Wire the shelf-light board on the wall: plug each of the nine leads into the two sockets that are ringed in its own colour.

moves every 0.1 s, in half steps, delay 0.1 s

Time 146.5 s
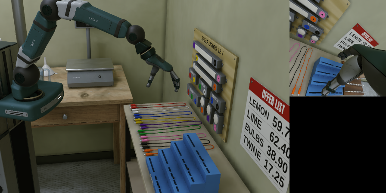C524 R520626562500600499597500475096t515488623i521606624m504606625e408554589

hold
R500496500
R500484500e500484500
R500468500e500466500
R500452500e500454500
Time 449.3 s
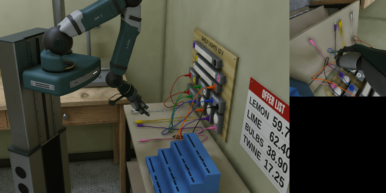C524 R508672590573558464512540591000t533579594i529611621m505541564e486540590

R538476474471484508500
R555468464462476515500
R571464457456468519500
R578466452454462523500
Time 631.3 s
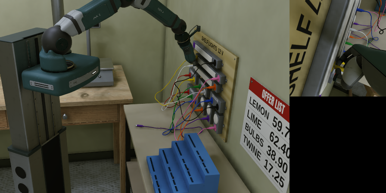C524 R570631674540550577510581442000t513536605i518556609m507545563e479543606

hold
hold
R504496500t507519488i505480485
R493500497500500500500t503508496i502492495
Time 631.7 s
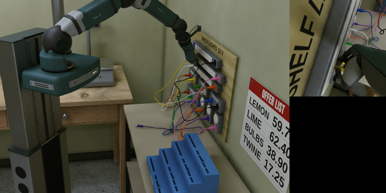C524 R570631674540550577510581442000t513536606i518556609m507545563e479542606

R491500496t500499500i500501500
R493500497t499497500i499503500
Rt499495500i499505500
R497502501t500489500i498512499m500499505
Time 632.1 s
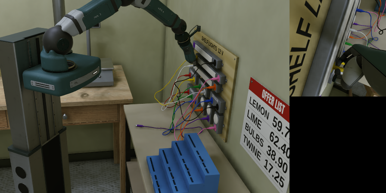C524 R569631673540550577510581442004t513533606i518558609m507545563e478541606

R499500504500500500500t503489500i499510498m500499506
Rt504496500i500506499m500500506
Rt504502500m499500506
R499500497i500499500m499500505
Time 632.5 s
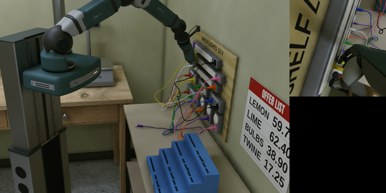C524 R569631674539550577510581442016t516525606i518567608m507544570e478541606

R496494490t501501500i500501500m500500505
R487484478
R464472471m500500501
R437460470500498500500
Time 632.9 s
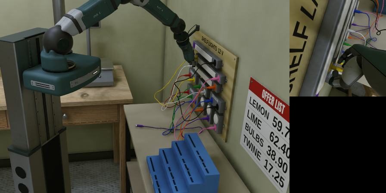C524 R566628670540550577510581442015t517526606i518568608m506544574e476536604

R417468471495486496500
R412492467489468489500
R424522465483454484500
R440542467478446480500
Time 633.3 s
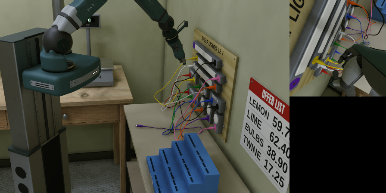C524 R549626663528553580527575440015t517526606i518568608m506544574e467523599

R452554470476444480500
R456558471475442477500
R456558471475442477500
R456558471475442477500
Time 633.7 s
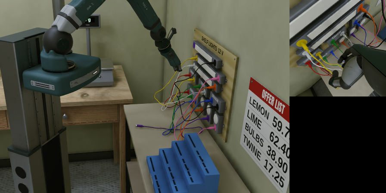C524 R538638657506564576562558447015t517526606i518568608m506544574e467523598

R456558471473444476500
R457558472473444476500
R457556472473444476500
R457556474473444476500
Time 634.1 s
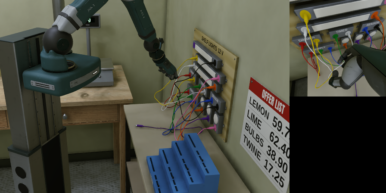C524 R529651651490578562588536468015t517526606i518568608m506544574e470525599

R457556474473444476500
R457554474471444475500
R457554474471444475500
R456554476471444475500
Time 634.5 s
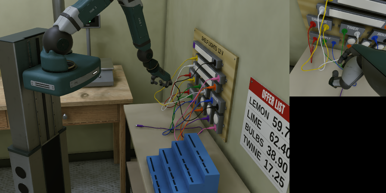C524 R520662644484591539599516501015t517526606i518568608m506544574e472530601

R456556476471446475500
R458554477471446475500
R458554477471446475500
R456554476471444475500
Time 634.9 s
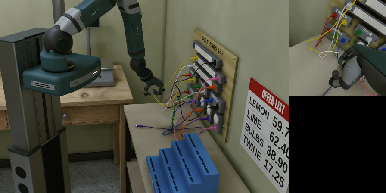C524 R512674638491598515593503538015t517526606i518568608m506544574e475536605

R456552476471446475500
R457552478472446474500
R457558478474446474500
R461570480476450475500
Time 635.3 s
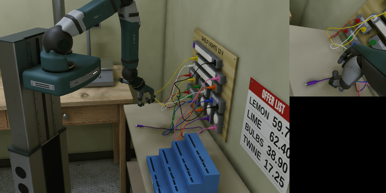C524 R504685632508600494571499570015t517526606i518568608m506544574e478545610

R470578484480462481500
R482580491489478491500
R493570497495492496500
R498552499
